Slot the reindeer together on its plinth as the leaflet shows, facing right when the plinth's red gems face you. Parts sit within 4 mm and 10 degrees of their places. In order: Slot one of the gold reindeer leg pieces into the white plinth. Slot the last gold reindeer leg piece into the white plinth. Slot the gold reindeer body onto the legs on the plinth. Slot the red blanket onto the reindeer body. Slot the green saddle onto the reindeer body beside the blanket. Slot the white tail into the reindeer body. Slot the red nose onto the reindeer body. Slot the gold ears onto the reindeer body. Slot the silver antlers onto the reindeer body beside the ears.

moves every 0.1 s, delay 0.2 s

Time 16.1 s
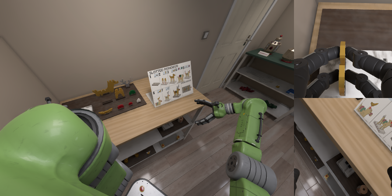C545 R580635350430562535520471593126t518426647i518574647m482574647r482426647e581604265 L355640358467570564589502545000t518507646i518491646m482492646r482508646e436626281 E533545

L500504498
L500504498
L501503499
R500499499 L500503499
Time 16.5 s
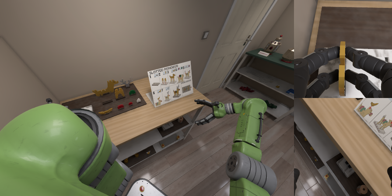C545 R580635350430562535520471593126t518426647i518574647m482574647r482426647e581604265 L355642358467570564589502545000t518507646i518491646m482492646r482508646e437627281 E533545

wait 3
Lt500492496i500513494m500511495r500489495
L500502499t500501500i500501500m500501500r500499500
L500501499i500499500m500499500r500501500
L501500498t500501500i500499500m500498500r500501500
L502496495t500501500i500498500m500498500r500501500
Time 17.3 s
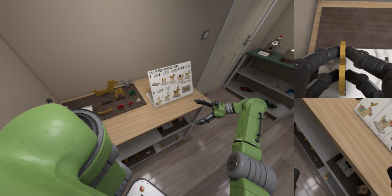C545 R580634350430562535520470593126t518426647i518574647m482574647r482426647e581604265 L355642358467569564589502545003t519509646i518490646m482491646r482509646e437627281 E533545

L504490490t500502500i500498500m500498500r500502500
L508481484t500506500i500494500m500495500r500506500
L512477480i500495500m500495500
L514474480500502500500t500505500
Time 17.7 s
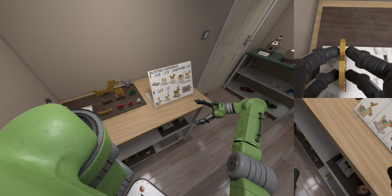C545 R580634350430562535520471593126t518426647i518574647m482574647r482426647e582604265 L357639355467570564589502545007t519511646i518488646m482488646r482511646e438627279 E533545

L517474483500505499500
L524475489500510499500m500499500
L529476496500515500500
L532479504499519500500
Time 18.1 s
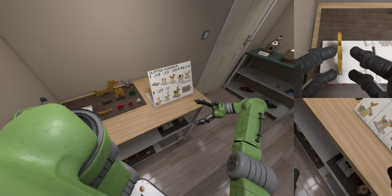C545 R580634350430562535520471593126t518426647i518574647m482574647r482426647e581604265 L363629348470570565592502540017t519517646i518483646m482484646r482516646e441624277 E533545

L533482509499520499500
L533487514500520499500
L533491518500520499500m500499500
L532494521500520499500
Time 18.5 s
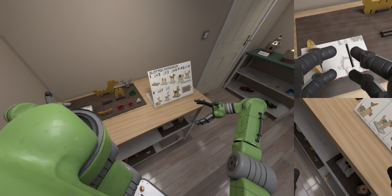C545 R580634350430562535520471593126t518426647i518574647m482574647r482426647e581604265 L378621351488570570599502515018t519517646i518483646m482484646r482516646e441620276 E533545

L531495523500520500500
L530498525500519500500
L530500527500519499500
L529502530500520499500
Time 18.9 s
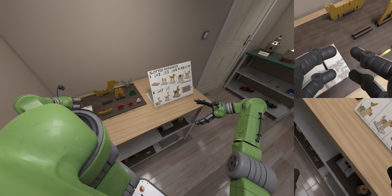C545 R580634350430562535520471593126t518426647i518574647m482574647r482426647e581604265 L392619361509571570599502486018t519517646i518483646m482483646r482516646e440616279 E533545

L529504531500519500500
L529505532500519500500
L528506533500519499500
L527508535500519499500
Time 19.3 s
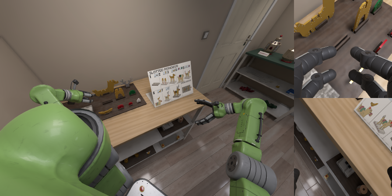C545 R580634350430562535520470593126t518426647i518574647m482574647r482426647e581604265 L405620374528571564591501459018t519517646i518483646m482483646r482516646e438613287 E533545

L527508536501519500500
L527509536501519500500
L526509536500518500500
L526509536500518500500
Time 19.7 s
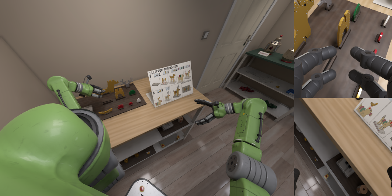C545 R580634350430562535520470593126t518426647i518574647m482574647r482426647e581604265 L418624389546571553575500434018t519517646i518483646m482483646r482516646e434609298 E533545

L525509535501518500500
L523508531501516500500
L519506527501513500500
L514503519501509500500
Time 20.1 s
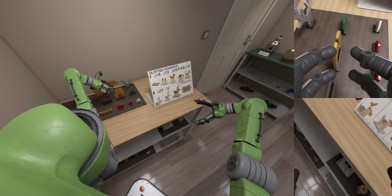C545 R580634350430562535520470593126t518426647i518574647m482574647r482426647e581604264 L429629404560571538554500416018t519517646i518483646m482483646r482516646e431603314 E533545

L509501512500505501500
L505500505
hold
L500499498501499500500
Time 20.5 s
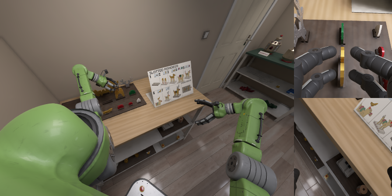C545 R580634350430562535520471593126t518426647i518574647m482574647r482426647e581604264 L435630412564571530543499410018t519517646i518483646m482483646r482516646e431596324 E533545

hold
hold
hold
hold
L501504499
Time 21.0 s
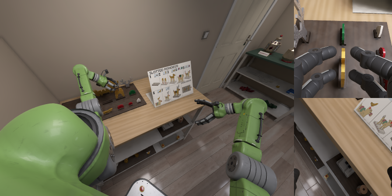C545 R580634350430562535520471593126t518426647i518574647m482574647r482426647e581604264 L435631412563571531544500410018t519517646i518483646m482483646r482516646e431597325 E533545

L503510499
L505517500
L506522501
L506521501
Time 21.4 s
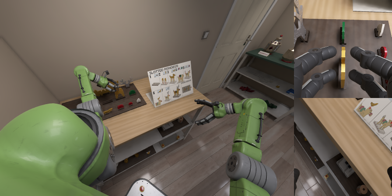C545 R580634350430562535520471593126t518426647i518574647m482574647r482426647e581604264 L436634413563571531544500410018t519517646i518483646m482483646r482516646e431598325 E533545

L505516500
L504511500
L503508499
L501503499
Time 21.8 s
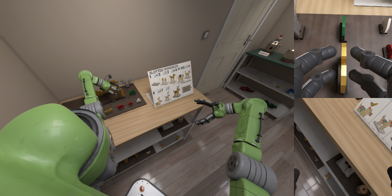C545 R580634350430562535520471593126t518426647i518574647m482574647r482426647e581604264 L438642413564571530543500410018t519517646i518483646m482483646r482516646e432602325 E533545

hold
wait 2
Lt500496500i500505500m500504500r500496500
hold
Lm500504500r500496500
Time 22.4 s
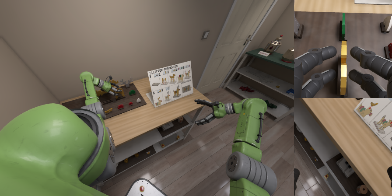C545 R580634350430562535520471593126t518426647i518574647m482574647r482426647e581604264 L439644414563571531544500410018t519517646i518483646m482483646r482516646e433603325 E533545

Lt500497500i500505500m500504500r500496500
Lt500497500i500505500m500504500r500496500
Lt500497501i500505500m500504500r500496500
Lt500497501i500505500m500504500r500495500
